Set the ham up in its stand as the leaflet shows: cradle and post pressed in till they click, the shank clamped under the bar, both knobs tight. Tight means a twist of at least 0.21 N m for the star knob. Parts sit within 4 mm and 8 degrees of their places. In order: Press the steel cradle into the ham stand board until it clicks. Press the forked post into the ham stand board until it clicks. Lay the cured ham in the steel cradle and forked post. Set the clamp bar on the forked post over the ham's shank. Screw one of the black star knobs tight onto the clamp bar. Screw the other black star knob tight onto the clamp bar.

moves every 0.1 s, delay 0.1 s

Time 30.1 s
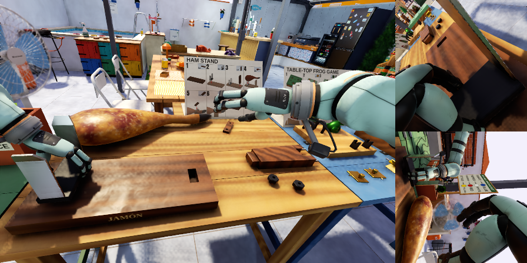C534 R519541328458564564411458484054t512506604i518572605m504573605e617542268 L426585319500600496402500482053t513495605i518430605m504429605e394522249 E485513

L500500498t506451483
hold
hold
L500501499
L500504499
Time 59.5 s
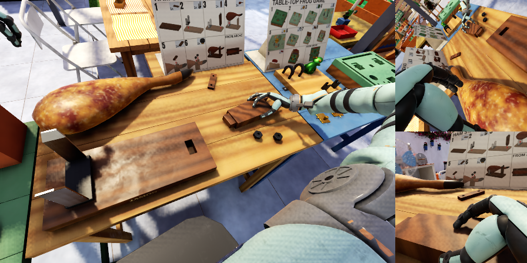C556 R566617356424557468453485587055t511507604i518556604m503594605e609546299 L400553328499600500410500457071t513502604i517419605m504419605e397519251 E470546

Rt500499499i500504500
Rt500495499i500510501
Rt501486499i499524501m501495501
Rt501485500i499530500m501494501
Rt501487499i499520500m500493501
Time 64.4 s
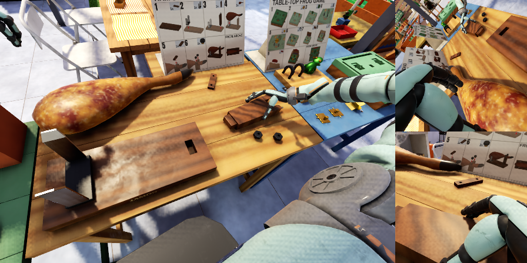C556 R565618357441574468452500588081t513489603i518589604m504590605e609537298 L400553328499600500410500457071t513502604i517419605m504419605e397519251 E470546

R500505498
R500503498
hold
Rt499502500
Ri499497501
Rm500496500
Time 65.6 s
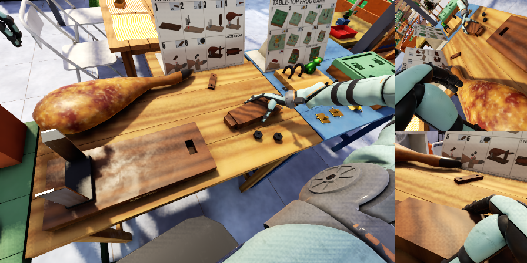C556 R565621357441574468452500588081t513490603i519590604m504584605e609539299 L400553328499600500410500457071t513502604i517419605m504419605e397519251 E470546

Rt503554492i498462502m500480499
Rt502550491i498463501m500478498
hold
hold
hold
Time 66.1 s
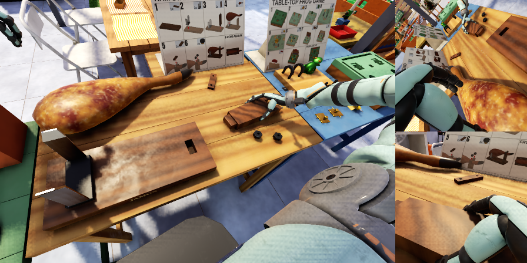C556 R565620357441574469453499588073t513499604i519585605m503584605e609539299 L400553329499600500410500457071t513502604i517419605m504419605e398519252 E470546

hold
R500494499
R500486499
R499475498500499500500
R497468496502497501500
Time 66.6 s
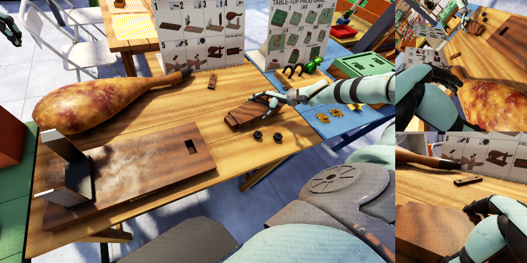C556 R565617357441574468453500588072t511499604i519584605m502584605e609537298 L400553328499600500410499457071t513502604i517419605m504419605e397519251 E470546

R494469494505493503500
R490474491509490505500
R486480489512486506500
R485484488514484507500
R484485487516483508500
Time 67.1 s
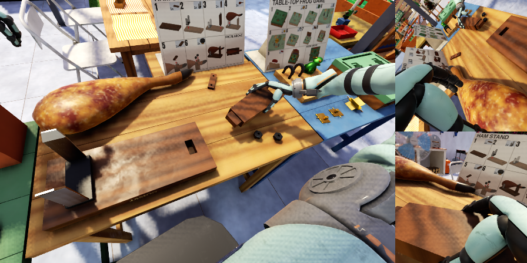C556 R560604353441575469438483576072t510499604i520584605m502584605e609529295 L400553328499600500410500457071t513502604i517419605m504419605e397519251 E470546

R483485486516482508500t507548492i497466501
R483485486515482508500
R483485486515483508500
R483485486515483508500
R484486487515482508500
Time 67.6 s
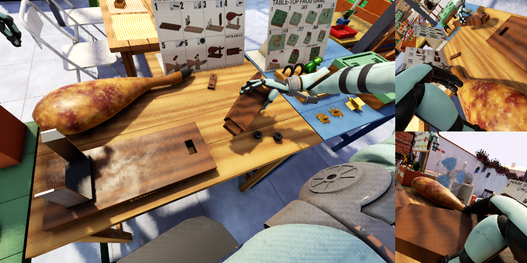C556 R551597346440575473422454543072t512499604i519585605m502583605e609530296 L400553328499600500410500457071t513502604i517419605m504419605e397519251 E470546

R484486487515482508500
R483485487515483508500
R483485486516483508500
R483485486516482508500
R484485487515482508500
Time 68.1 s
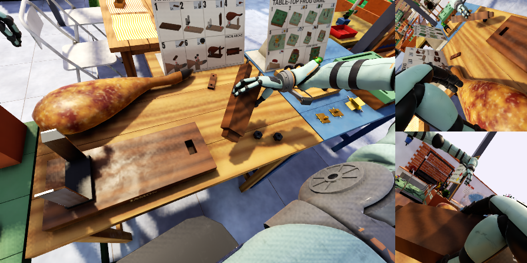C556 R541591340438574475423436499072t512499604i519585605m502583605e608532297 L400553328499600500410500457071t513502604i517419605m504419605e397519251 E470546

R484485487515483508500i497465500m503478498
R483485486515483508500
R484485486515483508500
R484485487515483508500
R483485487515483507500
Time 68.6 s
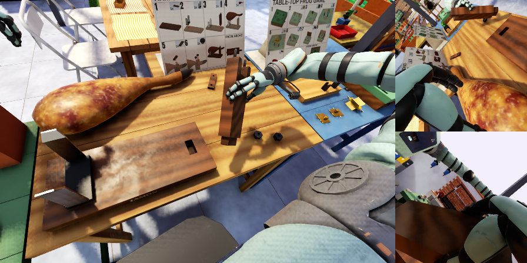C556 R532584333435572475441432456072t514498604i518584605m504583605e607535300 L400553328499600500410500457071t513502604i517419605m504419605e397519251 E470546

R483485486516483507500e493506510
R484485486515483508500t501549491i498466500m501479498e492504510
R484485487515483508500
R483486487515483508500
R483487486515483508500
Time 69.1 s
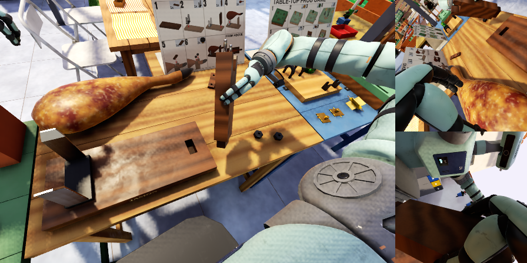C556 R523576326433570475471445422072t514498604i518584605m503583606e604537304 L400553328499600500410500457071t513502604i517419605m504419605e397519251 E470546

R483489485516483508500
R483492485516483507500
R482495485515483507500
R481496485515483508500
R480497485515483508500t500549491
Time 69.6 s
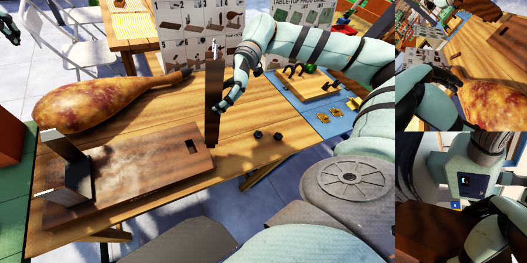C556 R513573319432568474507470405072t514499604i518584605m503583606e599541311 L400553328499600500410500457071t513502604i517419605m504419605e398519251 E470546

R481498485515483508500
R483499486514484507500
R487505488511488505500
R491510492507492504500
R496511495504496502500
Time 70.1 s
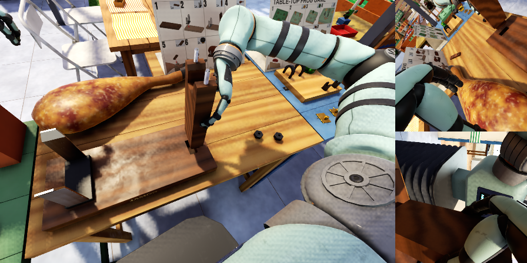C556 R504576312432567471536496407072t513499604i518584605m503583606e591546318 L400553328499600500410500457071t513502604i517419605m504419605e398519251 E470546

R500509497
R501504499
Rt500549491i498467500
hold
hold
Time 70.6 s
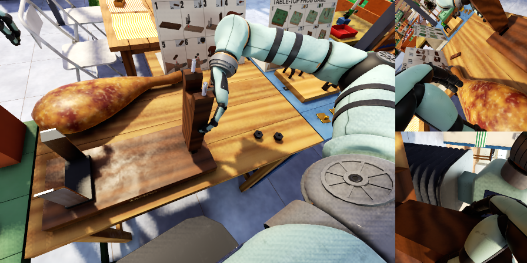C556 R504579312431567471538499407072t513499604i518584605m503583606e589548318 L400553328499600500410500457071t513502604i517419605m504419605e398519251 E470546

R501501499500496500500
R502504500499492500500
R502503500
R500501499500498500500
R500500498
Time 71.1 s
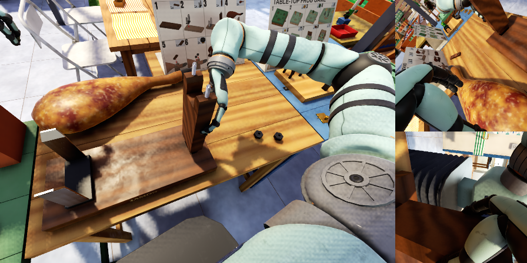C556 R504581312434567466544498410072t512499604i518584605m503583606e588549319 L400553328499600500410500457071t513502604i517419605m504419605e398519251 E470546

hold
hold
hold
R501498499
R501500499
R501501498
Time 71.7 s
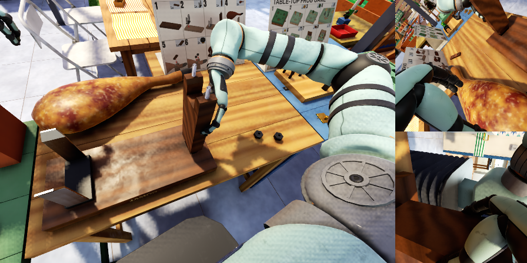C556 R505582312434567465545498411072t512499604i518584605m503583606e587549320 L400553328499600500410500457071t513502604i517419605m504419605e398519251 E470546

R501501498
R500500499
R500501499
R500502498
R500502498
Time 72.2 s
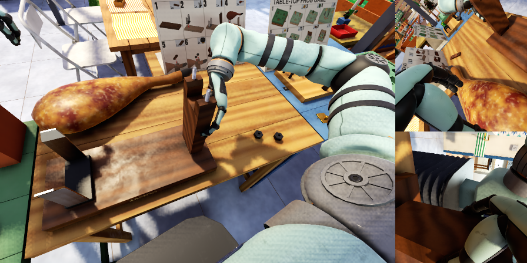C556 R505584312434567465545498411072t512499604i518584605m503583606e587550320 L400553328499600500410500457071t513502604i517419605m504419605e398519251 E470546

hold
hold
hold
R499502499500501500500
R499507499500501499500
R499507499
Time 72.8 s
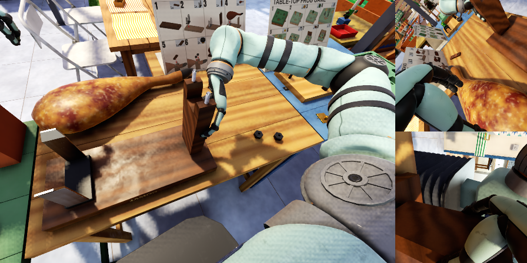C556 R504586312434567466544498410072t512499604i518584605m503583606e587551320 L400553328499600500410500457071t513502604i517419605m504419605e398519251 E470546

R500505499
R500504499
R500504498
R500505498
R500507499
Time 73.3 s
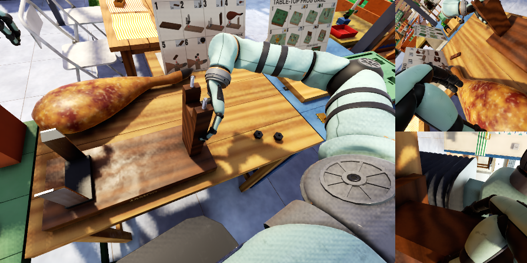C556 R504590313434567466544498410072t510499604i517584605m503583606e587553320 L400553328499600500410500457071t513502604i517419605m504419605e398519251 E470546

R499509499
R498510499t506548492i500468501m502477498
R498509498t508550491i501466501m501482499
R498507497
R498502497
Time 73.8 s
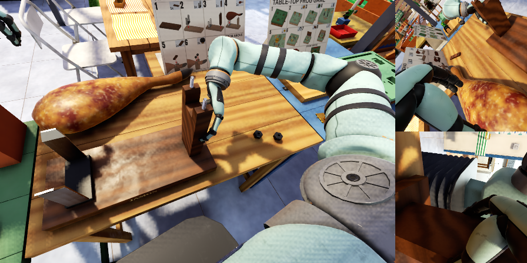C556 R504591313434567466544497410072t505500604i515584605m503584605e587553320 L400553328499600500410500457071t513502604i517419605m504419605e397519252 E470546

R498498497
R498495497
R498493497
R499493497
Rt504550491
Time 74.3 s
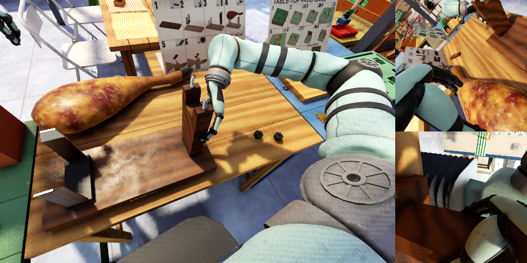C556 R504590313434567466544497410072t510500604i519585605m504584605e587553320 L400553328499600500410500457071t513502604i517419605m504419605e398519251 E470546

hold
R500495498500501500500
hold
R499496498t500526499i498482502m499490500
Rt500499500i500499500m500499500
Ri500501500m500501500
Rt500499500i499501500m500501500
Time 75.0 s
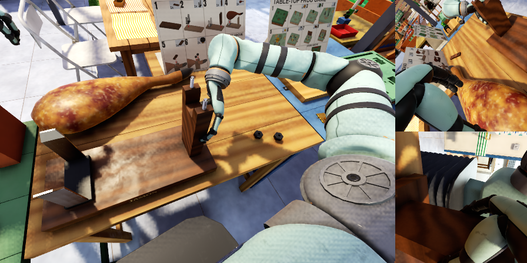C556 R504590312434567466544498410076t511498604i520587605m505585605e587553319 L400552328499600500410500457071t513502604i517419605m504419605e397519250 E470546

Rt499499500i499501500m500502500
Rt499499500i499501500m500503500
Rt500493499i498500500m499503500
Rt501493498
Rt502493498i497499500m499501500
Rt501498500
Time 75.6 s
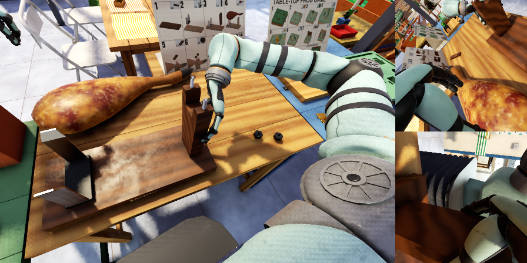C556 R504589313434567466544498410081t511491603i519590604m504589605e587553320 L400553328499600500410500457071t513502604i517419605m504419605e397519251 E470546

Rt501500501i497498501
hold
hold
R499498498
hold
